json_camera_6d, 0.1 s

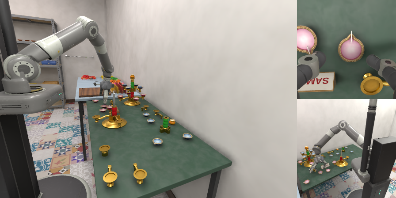R -384 12 1257, -17 95 25, -34 -29 89, 67, tips 0 -46 176, 30 124 157, 0 44 178, -30 125 157. Base. Camera 455, 5 -96 -28
{"arm": {"position": [-0.384, 0.012, 1.257], "rotation": [-0.924, -0.066, -0.378, -0.344, -0.293, 0.892], "gripper": 0.067, "thumb": [0.000, -0.046, 0.176], "index": [0.030, 0.124, 0.157], "middle": [0.000, 0.044, 0.178], "ring": [-0.030, 0.125, 0.157]}, "base": [0.000, 0.000, 0.000]}

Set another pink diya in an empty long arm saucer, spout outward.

{"arm": {"position": [-0.387, 0.012, 1.268], "rotation": [-0.905, -0.063, -0.421, -0.385, -0.300, 0.873], "gripper": 0.068, "thumb": [0.000, -0.047, 0.176], "index": [0.030, 0.124, 0.157], "middle": [0.000, 0.044, 0.178], "ring": [-0.030, 0.124, 0.157]}, "base": [0.000, 0.000, 0.000]}
